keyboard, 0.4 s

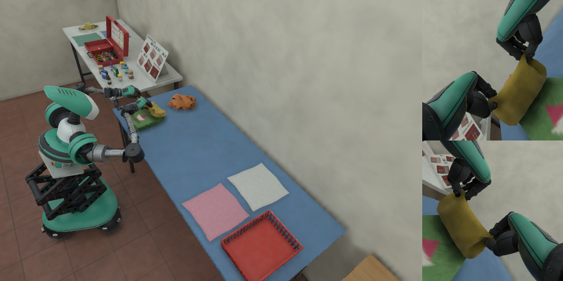R -363 1221 1556, 51 74 45, 22 -61 76, 0, tips 22 37 124, 21 54 127, 5 47 126, -12 47 122, -28 49 109. L -449 1218 1662, 51 73 45, -78 61 -12, 2, tips 9 -33 123, 22 -49 125, 3 -51 127, -13 -48 122, -28 -49 109. Base. Camera 1395, 5 70 71, 100 -7 0

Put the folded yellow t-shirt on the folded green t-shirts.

R> a4 f5 s3 L> a3 f5 s3 x2
